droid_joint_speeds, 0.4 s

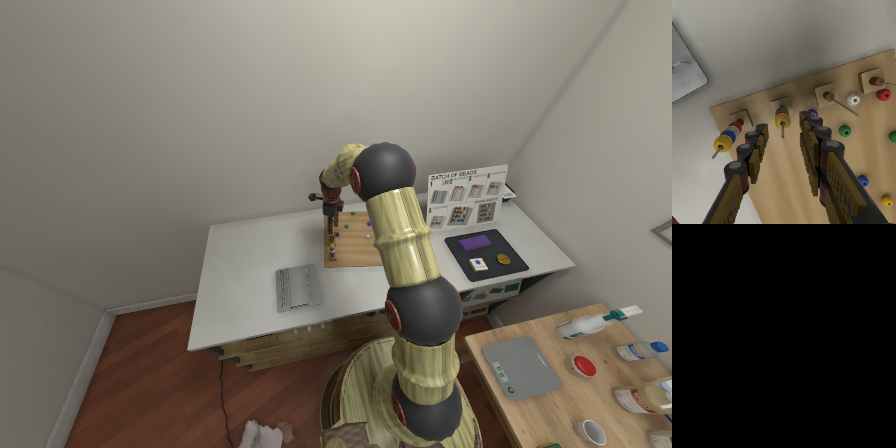R joints -7 31 17 86 0 45 121, 673 76 958, 1 0 -100, 91 -41 1, 36. Torso joints 260. Base. Head -11 51. Camera 55 178 1746, 62 -12 -78, -19 -98 0

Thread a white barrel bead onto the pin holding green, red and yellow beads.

[0.05, 0.08, -0.11, -0.20, -0.01, 0.25, 0.66, 0.73, 0.000, 0.000, 0.000, 0.000, 0.00, 0.00]
